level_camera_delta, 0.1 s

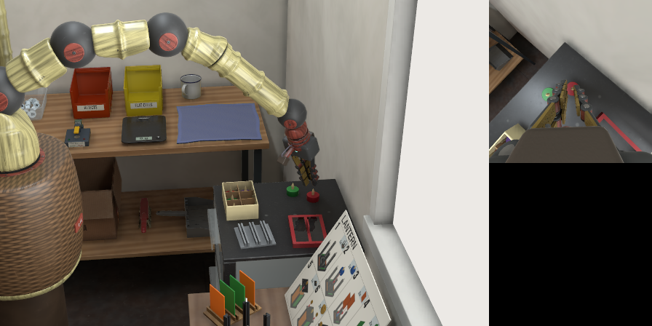R 196 1178 1998, 25 92 31, 77 1 -64, 13. Camera 1255, 0 49 87, 100 0 0

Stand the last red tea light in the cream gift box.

R509501502500504499500
